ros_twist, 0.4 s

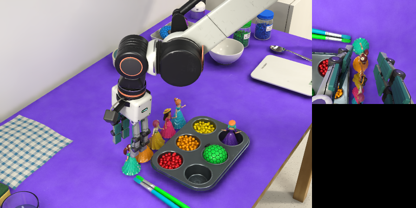R 622 347 103, 10 -1 -99, 98 -14 10, 50. Camera 72 980 840, 48 -64 -60, -81 -59 -1

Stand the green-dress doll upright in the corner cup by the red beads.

twist: {linear: {x: 0.004, y: -0.001, z: -0.040}, angular: {x: 0.00, y: 0.00, z: 0.00}}
gripper: {position: 0.050}
